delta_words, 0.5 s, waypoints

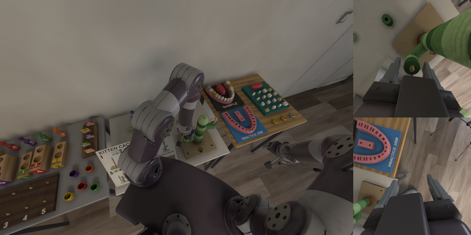R 491 654 219, 31 90 30, 71 -1 -70, 78. L 65 773 366, 13 98 17, 80 0 -60, 60. Base. Head 25 57. Camera 951, 0 84 55, 100 0 0

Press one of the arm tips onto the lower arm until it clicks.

R right 0 L left 14 up 39 away 7 ccw 2 B500500500
